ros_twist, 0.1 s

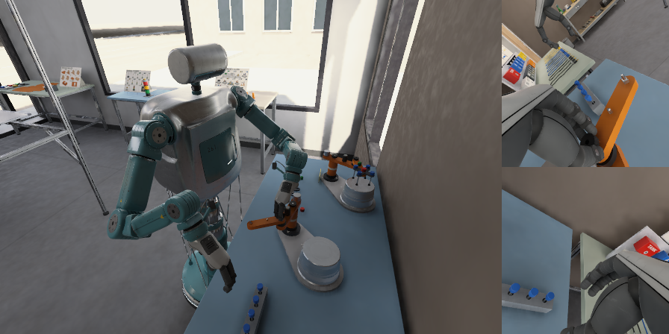R 450 -395 253, 0 0 -100, 98 -20 0, 59, tips 15 10 124, 21 84 125, 4 84 126. L 449 -44 201, -2 -6 -100, -19 98 -5, 17, tips 15 -28 124, 21 -58 125, 4 -62 125. Base. Camera 761 -677 852, -49 70 -53, 83 56 -3

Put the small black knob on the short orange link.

right_twist: {linear: {x: 0.000, y: 0.000, z: 0.000}, angular: {x: 0.00, y: 0.00, z: 0.00}}
right_gripper: {position: 0.059}
right_thumb: {thumb_x: 0.000, thumb_y: 0.000, thumb_z: 0.000}
right_index: {index_x: 0.000, index_y: 0.000, index_z: 0.000}
right_middle: {middle_x: 0.000, middle_y: 0.000, middle_z: 0.000}
left_twist: {linear: {x: 0.003, y: -0.002, z: 0.009}, angular: {x: 0.05, y: 0.00, z: 0.00}}
left_gripper: {position: 0.017}
left_thumb: {thumb_x: -0.001, thumb_y: 0.018, thumb_z: 0.001}
left_index: {index_x: -0.001, index_y: -0.016, index_z: 0.005}
left_middle: {middle_x: 0.000, middle_y: -0.011, middle_z: 0.000}
cmd_vel: {linear: {x: 0.000, y: 0.000}, angular: {z: 0.00}}
